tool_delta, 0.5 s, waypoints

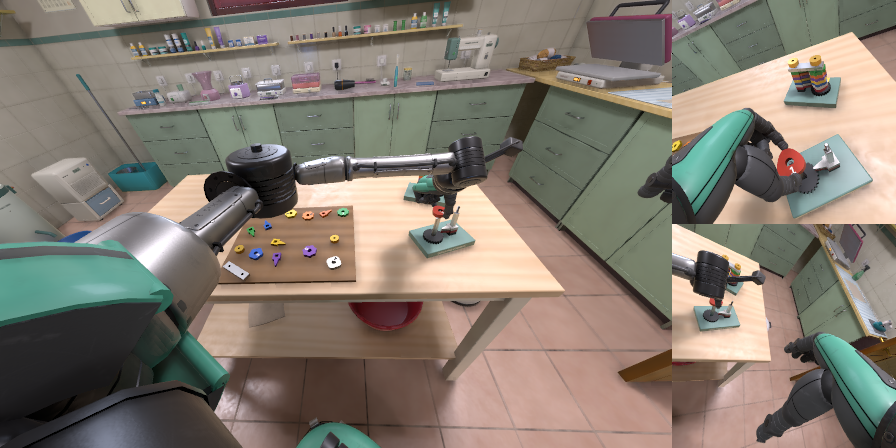R 288 148 147, 0 100 0, 56 0 83, 96, tips 15 -12 123, 21 106 124, 4 106 125, -13 107 122, -28 104 102. L 238 365 462, 25 97 7, 25 0 -97, 23, tips 15 -19 125, 15 -69 126, 7 -44 67, -10 -42 60, -22 -40 54. Base. Head 34 34. Camera 1292, -5 65 75, 100 8 0

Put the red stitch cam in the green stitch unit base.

R500500500t500500500 L490500539500500500485t500494499i501506499m500500500r500500500l500500500 B500500500
